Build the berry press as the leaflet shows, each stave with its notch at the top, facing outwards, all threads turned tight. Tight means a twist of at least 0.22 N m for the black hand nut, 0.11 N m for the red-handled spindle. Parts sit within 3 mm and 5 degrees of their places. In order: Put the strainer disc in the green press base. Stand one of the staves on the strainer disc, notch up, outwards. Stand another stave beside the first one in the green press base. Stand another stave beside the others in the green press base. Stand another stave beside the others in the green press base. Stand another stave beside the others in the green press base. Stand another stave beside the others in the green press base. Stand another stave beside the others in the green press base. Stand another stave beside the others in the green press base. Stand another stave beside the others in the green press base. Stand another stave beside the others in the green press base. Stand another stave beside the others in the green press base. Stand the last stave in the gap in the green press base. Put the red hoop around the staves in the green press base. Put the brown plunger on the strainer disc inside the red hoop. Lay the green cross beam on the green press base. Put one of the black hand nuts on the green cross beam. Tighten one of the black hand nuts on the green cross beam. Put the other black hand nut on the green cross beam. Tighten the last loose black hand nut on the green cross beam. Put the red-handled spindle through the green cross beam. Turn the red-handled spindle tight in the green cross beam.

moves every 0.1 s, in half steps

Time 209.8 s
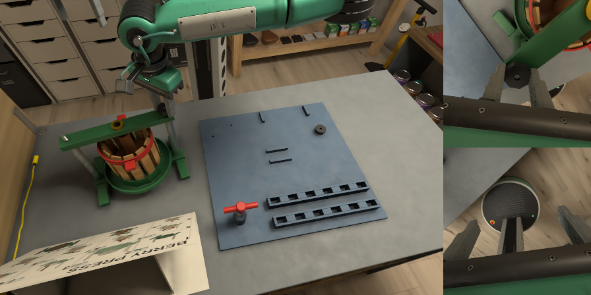C555 R404590416500600500405500531110e318547450 L461614357499600499417500556032e553550372

L500498506503542500500
L500498506501540499500e491498497
L500498506501528499500
hold
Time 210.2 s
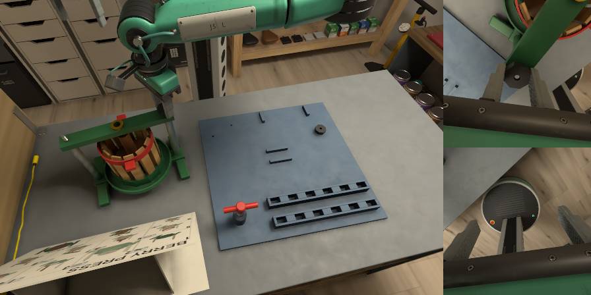C555 R404590416500600500405500531110e318547450 L461614357500600499431500573032e553550372

hold
hold
L500498503500500500500
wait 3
L500498503500500500516
hold
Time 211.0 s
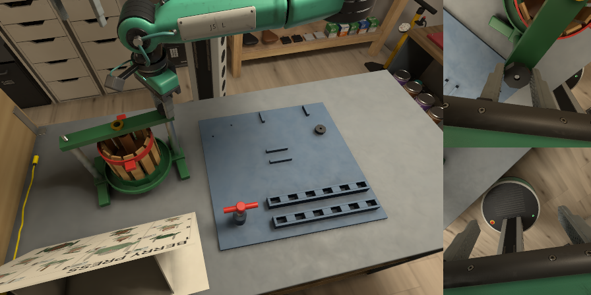C555 R404590416500600500405500531110e318547450 L461614357500600499432500573047e553550372

hold
hold
L501494501
L501474504501502499500
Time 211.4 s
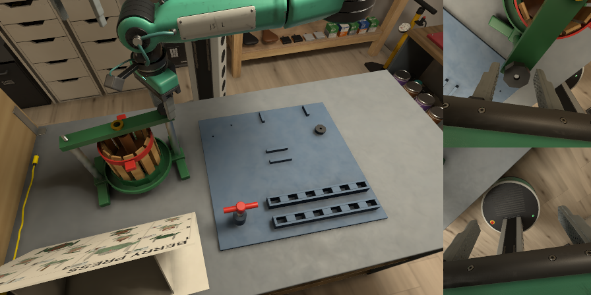C555 R404590416500600500405500531110e318547450 L461613357500600499432500573048e553550372

L504456504
L516452507
L534462508500494500500
L560482514500478500500
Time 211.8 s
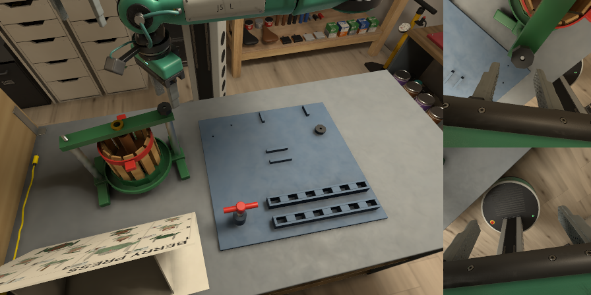C555 R404590417500600500405500531110e318547450 L465604358500600500430500571048e557547373

L581504518500456500506e572498532
L588516519500430500500
L582520519500412500500
L577524519501404499500
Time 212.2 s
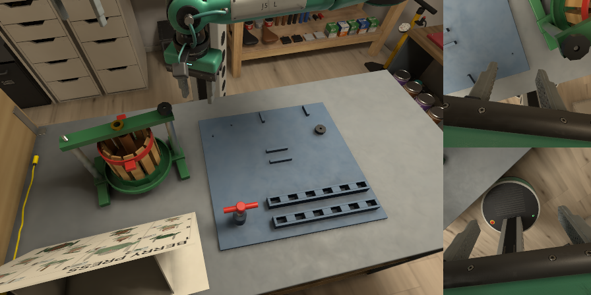C555 R404590417500600500405500531110e318547450 L484608362499600500403500524054e573548381

L572524518501402499500e561512540
L571526516500402497500e556510541
L569526518499400499500e557512545
L569526518499400499500e553512546
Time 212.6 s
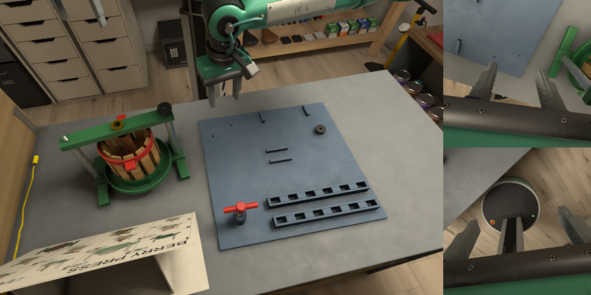C555 R404590416500600500405500531110e318547450 L499614365500600500412499452054e587550391

L568526516501402499500e550510546
L569528515501402499500e549510550
L568528516500402500500e546510553
L568528516499402499500
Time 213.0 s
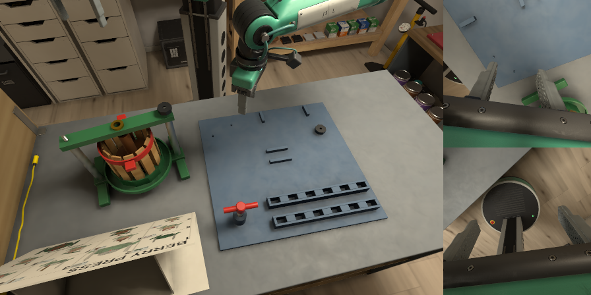C555 R404590416500600500405500531110e318547450 L514621367499600500468500405054e598552403

L568528516500400497500
L567528518501402499500
L568530516500400500500
L567530515499402499500
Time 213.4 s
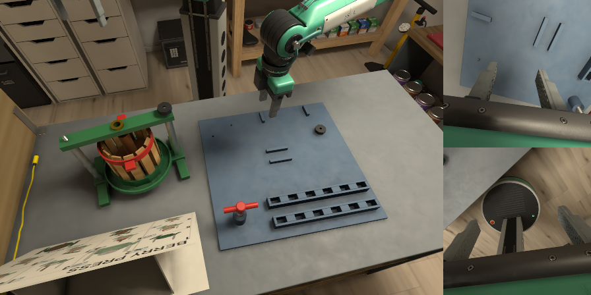C555 R404590416500600500405500531110e318547450 L529628370500600500540500409054e608554416

L567530515500402497500
L565530516501402499500
L565530516500402500500
L568530516499400499500
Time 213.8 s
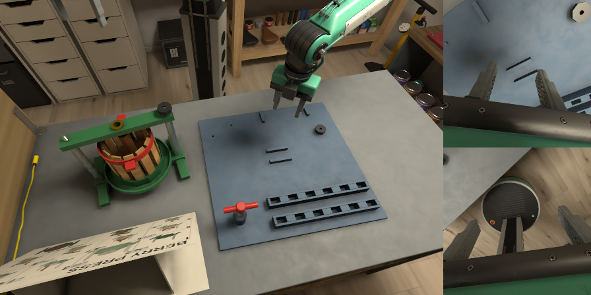C555 R404590416500600500405500531110e318547450 L544635373500600500591500460054e614554429

L567530518499402499500
L565532516500402500500
L567534515500402500500e512496539
Re499504499 L568534516501402499500e510500541
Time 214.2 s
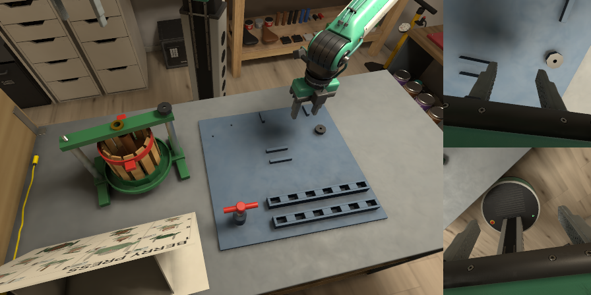C555 R404590416500600500405500531110e318547450 L559643376500600500595500532054e617552439

L571536516500406497500e510498538
L571540516499426499500e510494532
L569542518500448500500e507492527
L554534514500472500500e506496517
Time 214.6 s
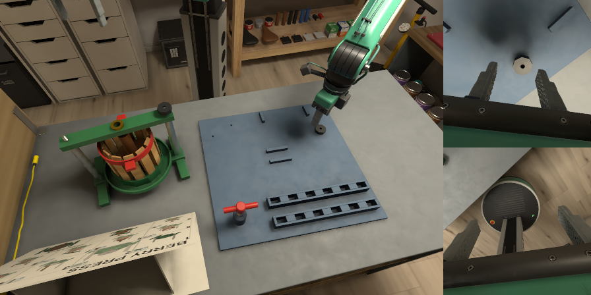C555 R404590416500600500405500531110e318547450 L574652379500600501568500573054e619551447

L533524510e501500507
L514512506499498499500
hold
hold
hold
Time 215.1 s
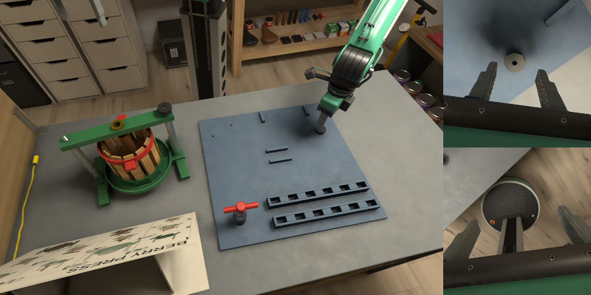C555 R404590416500600500405500531110e318547450 L577654380500600500567500574054e620551449

hold
hold
L497496500
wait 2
L499498501500502500500
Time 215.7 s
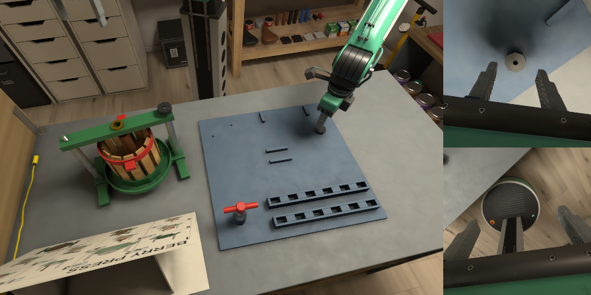C555 R404590416500600500405500531110e318547450 L577654380500600500567500574054e620551449

L499510501500510500500
L499524501500518500500
L497534500500520500500
L497540500500518500500
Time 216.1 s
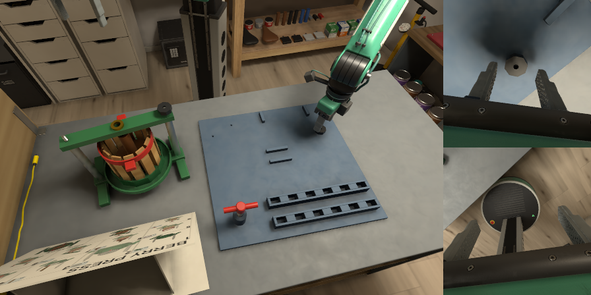C555 R404590416500600500405500531110e318547450 L577659379500600500574500567054e619552445

L500536503500512500500
L499524504
L499510504
hold
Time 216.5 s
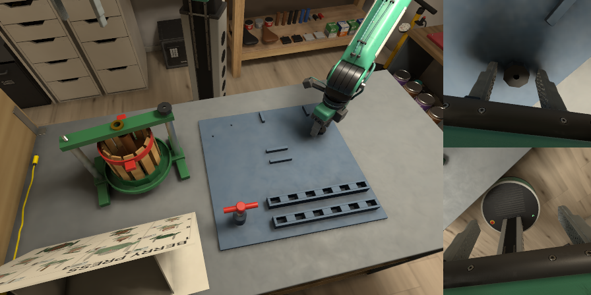C555 R404590416500600500405500531110e318547450 L577665379500600500578500563054e618553442

hold
L499498501500500500470
hold
hold
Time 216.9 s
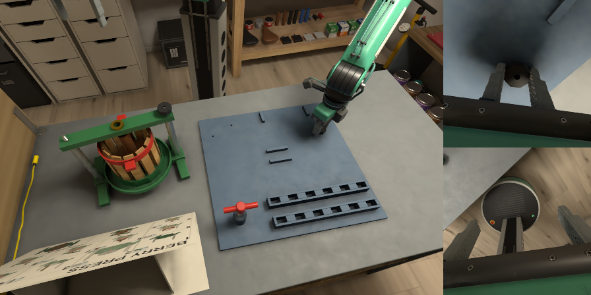C555 R404590416500600500405500531110e318547450 L577665379500600500578500563032e618553441

hold
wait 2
L499476501
L494450500
L473426496
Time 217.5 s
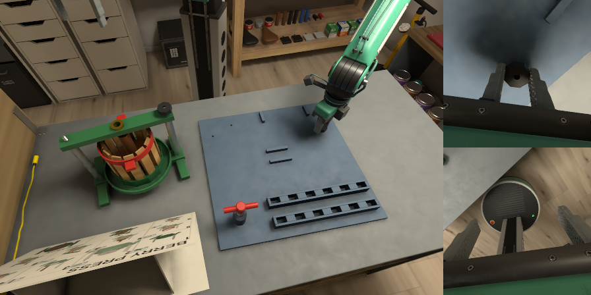C555 R404590416500600500405500531110e318547450 L577660379500600500578500563032e619552444

L446412489
L418410481500498500500
L398414475500496500500
L389422473500494500500
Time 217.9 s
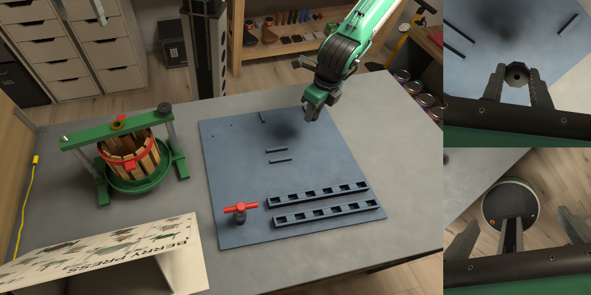C555 R404590417500600500405500531110e318547450 L561642375500600500577500564032e618552441

L384426473500492500500
L381432473500492500500
L378434473500492500500e455502394
L377438471500492500500e442494387
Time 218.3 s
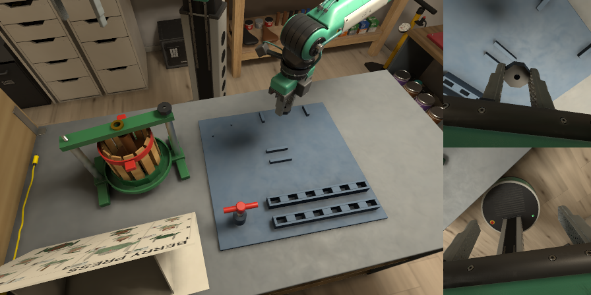C555 R404590416500600500405500531110e318547450 L536627369500600500573500568032e611554422

L375440470500492500500e433490386
L377446471500490500500e424488389
L375446470499490501500e416484397
L372448470499492501500
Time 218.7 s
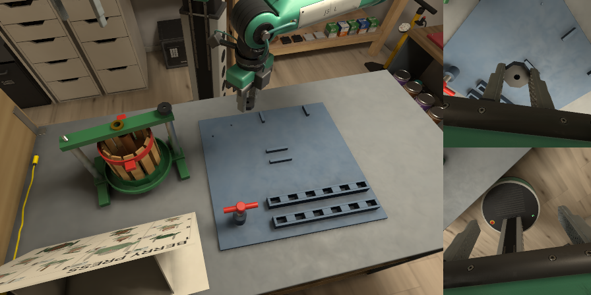C555 R404590416500600500405500531110e318547450 L509615362500600500568500573032e594551398

L374452471500492500500
L372454470500492500500
L372458470499492501500e388480426
L370460467499492501500e378474433
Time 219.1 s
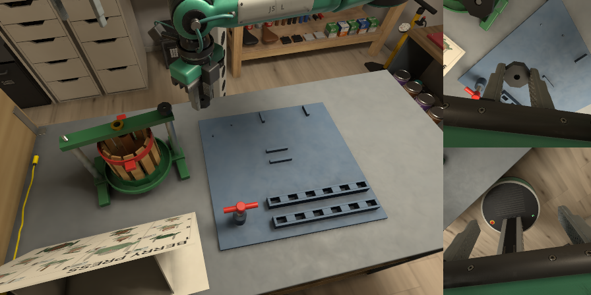C555 R404590416500600500405500531110e318547450 L481605355500600501563499577032e571548380

L371464469499492501500
L368466469499492501500
L370470470499490501500
L368474469497490500500
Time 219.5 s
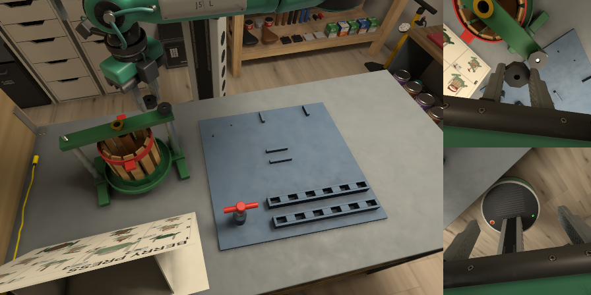C555 R404590416500600500405500531110e318547450 L452598348500600501558499582032e544544370

L367480467497492500500e361488481
L370488467499494501500e360492491
L370496467499494501500e356500501
L381506470499494501500e366510511
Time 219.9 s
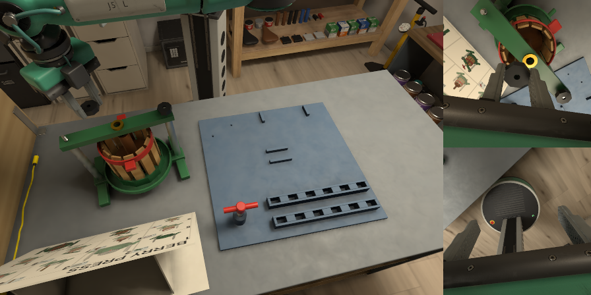C555 R404590417500600500405500531110e318547450 L423595341500600501553499585032e513542367

L395512473e376516518
L425516479e405514519
L457512486e441512515
L487506493
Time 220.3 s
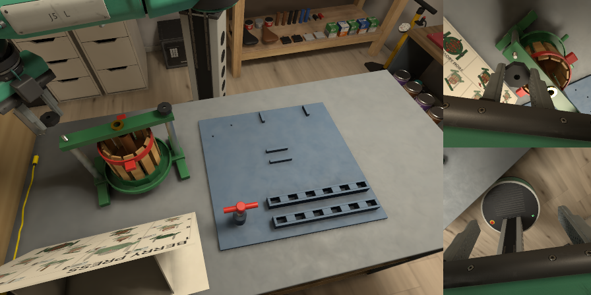C555 R403590417500600500405500531110e318547450 L405598337500600500552499585032e493544371

hold
hold
hold
L501498501
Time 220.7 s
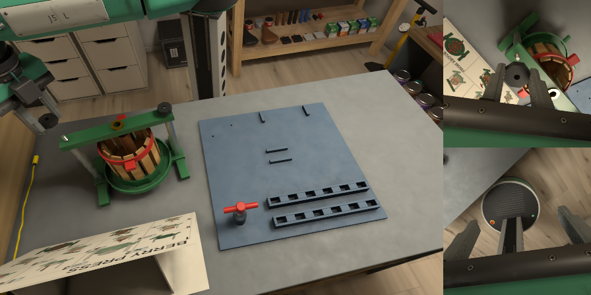C555 R404590417500600500405500531110e318547450 L405599336500600500552500585032e493545371

hold
L503508503
L504526504
L504540504
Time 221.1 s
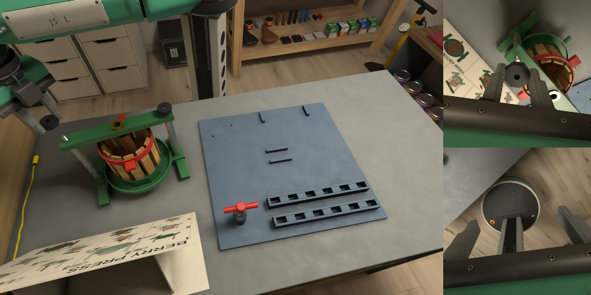C555 R404590417500600500405500531110e318547450 L405601337500600500552500585032e493546371

L504540504
L504534504
L503526503
L503520503
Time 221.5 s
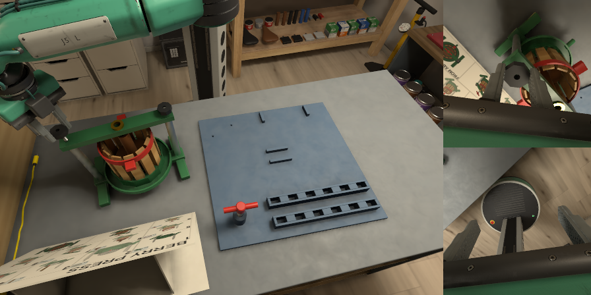C555 R404590417500600500405500531110e318547450 L405609337500600500552500585032e493551371

L503518503
L503514503
hold
hold
